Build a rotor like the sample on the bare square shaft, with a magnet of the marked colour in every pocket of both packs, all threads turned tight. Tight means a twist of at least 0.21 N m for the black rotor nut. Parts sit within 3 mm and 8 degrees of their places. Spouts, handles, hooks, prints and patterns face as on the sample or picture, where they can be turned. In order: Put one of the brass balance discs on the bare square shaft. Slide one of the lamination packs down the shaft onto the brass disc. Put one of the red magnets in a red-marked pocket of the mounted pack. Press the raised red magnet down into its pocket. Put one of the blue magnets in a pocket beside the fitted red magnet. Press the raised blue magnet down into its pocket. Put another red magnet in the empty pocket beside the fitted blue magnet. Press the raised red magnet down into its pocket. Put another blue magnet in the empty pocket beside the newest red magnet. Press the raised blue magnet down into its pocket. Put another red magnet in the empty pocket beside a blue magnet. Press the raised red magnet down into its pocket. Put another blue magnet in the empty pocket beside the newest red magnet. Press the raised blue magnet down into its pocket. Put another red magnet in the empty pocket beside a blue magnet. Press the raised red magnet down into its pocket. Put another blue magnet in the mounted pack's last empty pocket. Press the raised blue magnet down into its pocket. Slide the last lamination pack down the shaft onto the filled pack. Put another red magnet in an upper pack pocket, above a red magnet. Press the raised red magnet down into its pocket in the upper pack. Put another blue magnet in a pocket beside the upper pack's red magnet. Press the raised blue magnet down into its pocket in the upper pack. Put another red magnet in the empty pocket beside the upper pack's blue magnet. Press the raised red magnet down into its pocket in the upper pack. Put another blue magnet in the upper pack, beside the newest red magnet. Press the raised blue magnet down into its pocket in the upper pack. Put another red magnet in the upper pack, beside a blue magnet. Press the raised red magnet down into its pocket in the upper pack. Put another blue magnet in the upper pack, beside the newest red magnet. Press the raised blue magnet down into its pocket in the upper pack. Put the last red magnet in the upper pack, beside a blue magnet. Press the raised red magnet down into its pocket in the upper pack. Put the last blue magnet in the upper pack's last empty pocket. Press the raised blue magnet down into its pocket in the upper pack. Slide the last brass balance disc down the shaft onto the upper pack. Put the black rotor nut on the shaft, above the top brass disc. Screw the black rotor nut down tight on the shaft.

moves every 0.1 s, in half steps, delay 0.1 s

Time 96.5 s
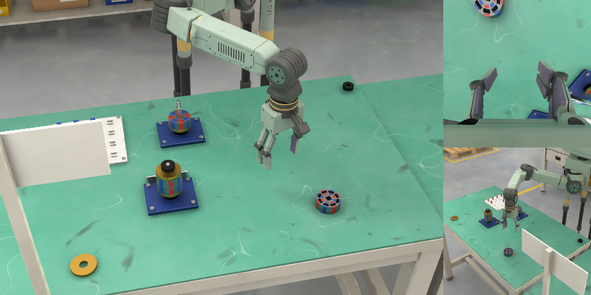C541 R538747520500600501414500449077e477689582

R588524440497516500500
R587530441497516500500
R579534445498514499500
R561536459498510499500
R537534473497508500500
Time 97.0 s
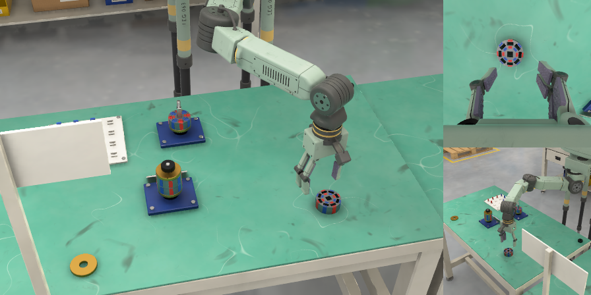C541 R560754505500600501408501462077e504696574

R513520487497504500500
hold
R498500499
hold
hold
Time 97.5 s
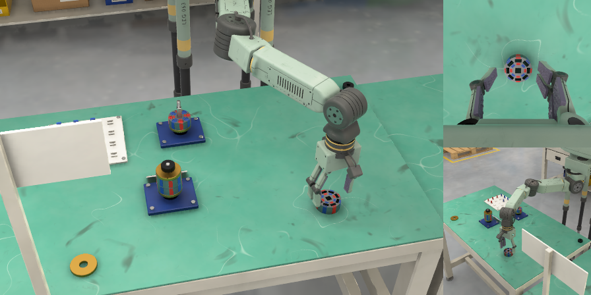C541 R563758503500600500407500464077e507698574

R497514500
R495530503
R495538503
R496532502
R497518500
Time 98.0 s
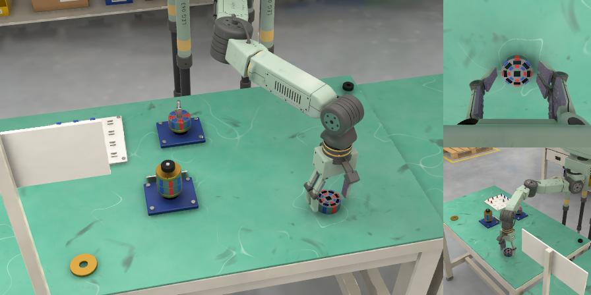C541 R562764503500600500407500464077e505700574

hold
R500500500
hold
hold
R500500500500500500471
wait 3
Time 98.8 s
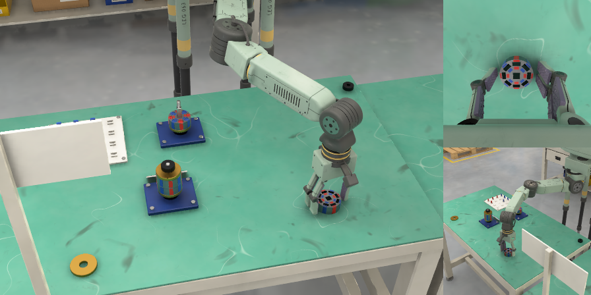C541 R562765503500600500407500464069e505701574

hold
hold
hold
hold
R500496500
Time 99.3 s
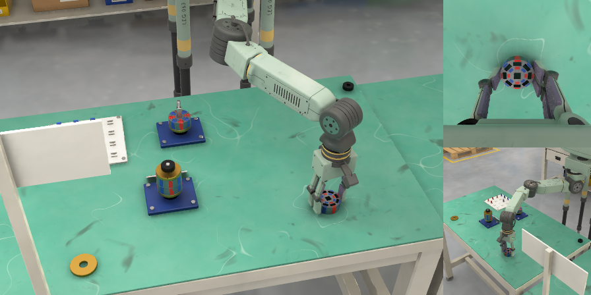C541 R562765503500600500407500464058e505701574

R500486500
R489470507
R470454522
R445446538500502500500
R428452553501504498500
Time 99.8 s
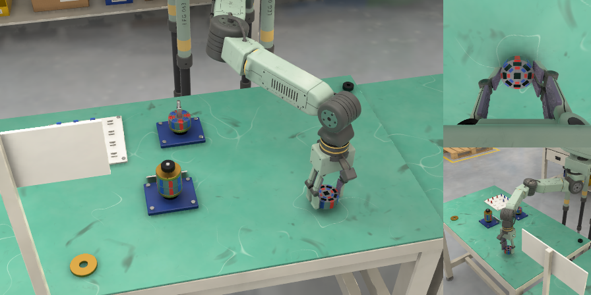C541 R558759506500600499407500464058e496695575

R420460559503506500500
R415466563
R415468563503504500500
R412470563503506500500
R412468563502506501500
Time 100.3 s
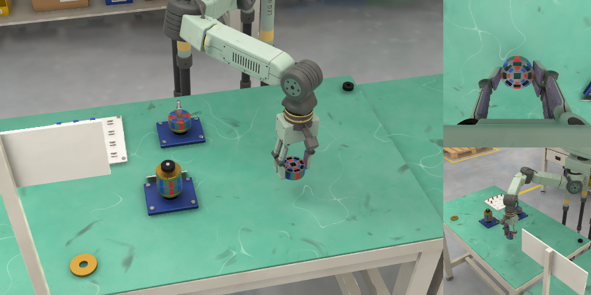C541 R537750521500600499405500468058e469687586

R413470564502504501500
R415470563503504500500
R413470561503506500500
R412470563
R415470563500504500500
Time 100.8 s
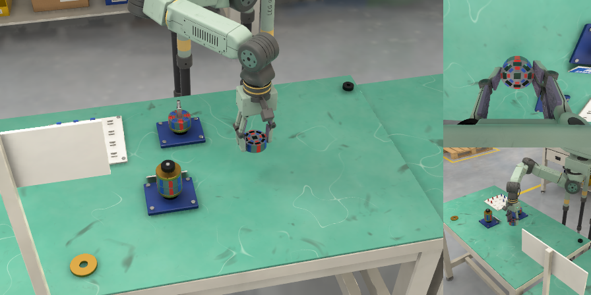C541 R517743536500600500404500472058e452682600

R415472563500506500500e437490580
R415470563503506500500e441496581
R412470563503504500500
R414472560502504501500
R413474561500506500500
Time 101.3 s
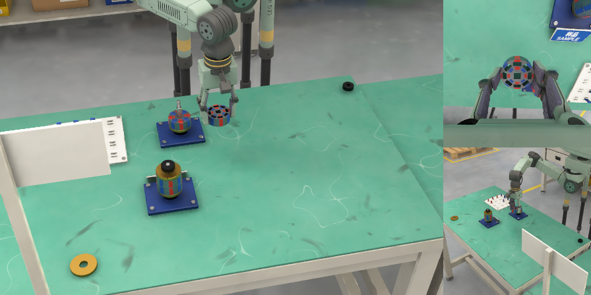C541 R493736554500600500403500476058e434679626

R412476563
R417486559503504500500
R432502551
R456514534502502501500
R478516515
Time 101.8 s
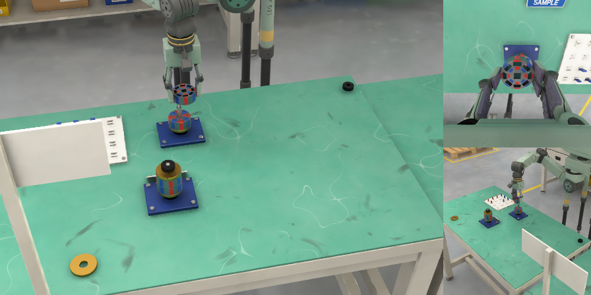C541 R473733568500600500402500479058e426681646

R495512503
R501504498500500500500
R501500498
hold
hold
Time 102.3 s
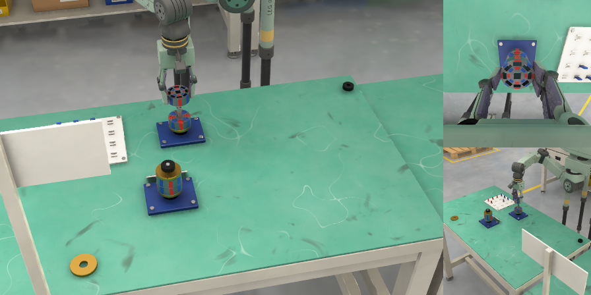C541 R471736569500600500402500480058e425682647

hold
R500504500
R500514500
R500524500
R500530500
R500526500
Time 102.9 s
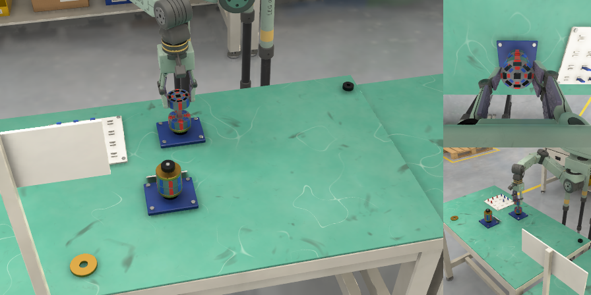C541 R471740569500600500402500480058e425684647

R500520500
R500516500
R500522500
R500522500
R500522500
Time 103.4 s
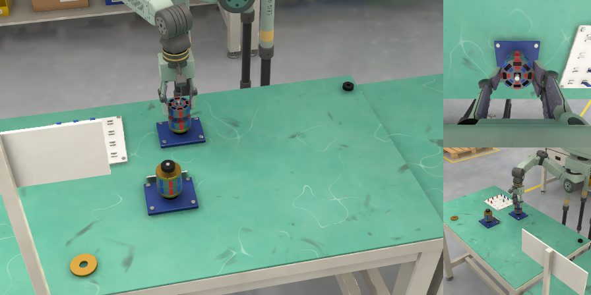C541 R471746569500600500402500480058e424686646

R500520500
R500516500
hold
R500502500
hold
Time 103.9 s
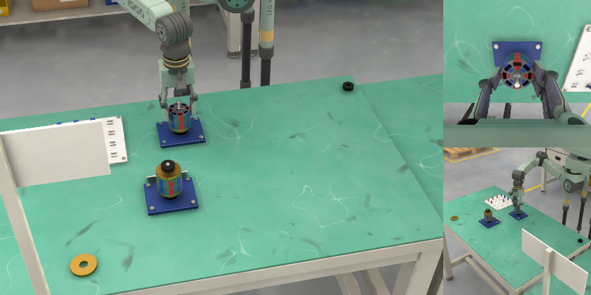C541 R471750569500600500402500480058e424688646

hold
R500502500500500500510
R500502500500500500509
hold
hold
R500486500
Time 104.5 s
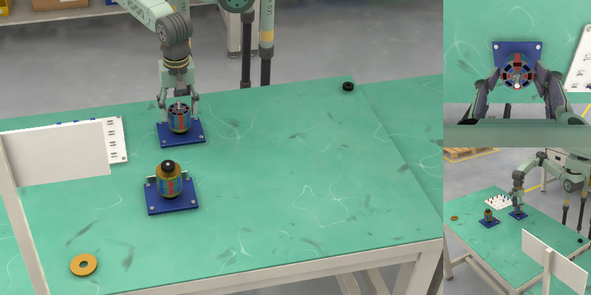C541 R471750569500600500402500480067e424688646

R500458500
R500438500
R500432500
R500448500
R500474500
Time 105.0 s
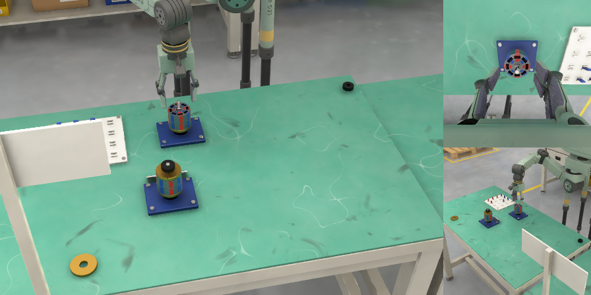C541 R471736570500600500402500480067e425682647

hold
hold
hold
hold
R482496491500500500460
R460492483500500500460
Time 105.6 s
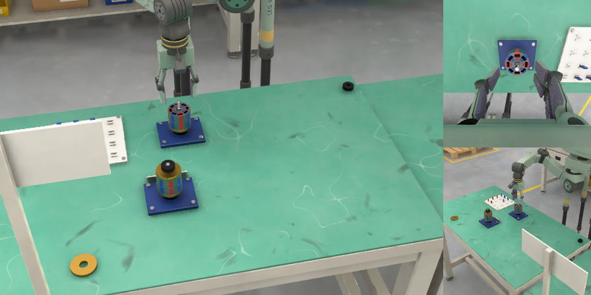C541 R470735569500600500402500480067e425682647

R430498473500500500460
R409508464500500500461
R400516459
R398520458
R394522457
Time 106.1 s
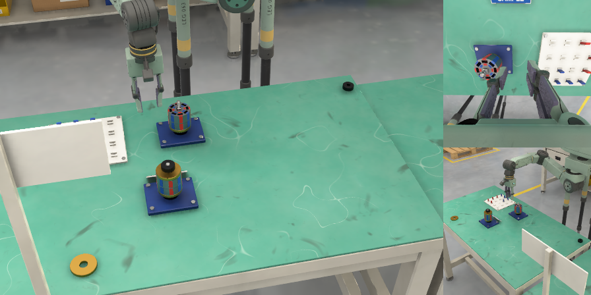C541 R450737561501600500402501480033e424685647

R395522458
R395524458
R398526458
R397530456499502502500
R401536457
